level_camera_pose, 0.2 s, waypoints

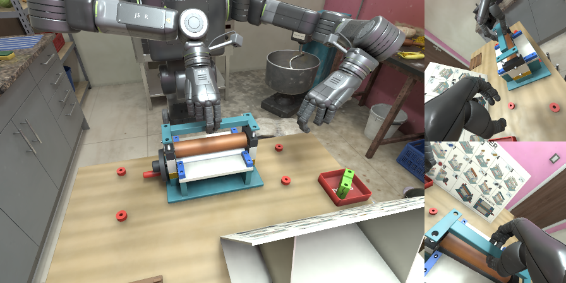R -10 350 487, 0 100 0, 21 0 -98, 17, tips 15 31 124, 24 63 125, 6 63 125, -10 42 56, -22 42 51. L 251 358 492, 0 100 -1, 89 0 46, 34, tips 15 -23 125, 24 -72 126, 6 -71 125, -10 -40 66, -22 -39 59. Base. Camera 1429, -1 64 76, 100 1 0
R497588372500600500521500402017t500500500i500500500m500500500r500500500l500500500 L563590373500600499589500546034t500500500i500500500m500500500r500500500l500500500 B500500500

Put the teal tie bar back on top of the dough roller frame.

R497588372500600501522501402002t502516494i499490497m500492497l501499501 L563589373500600500589500546033r500500499
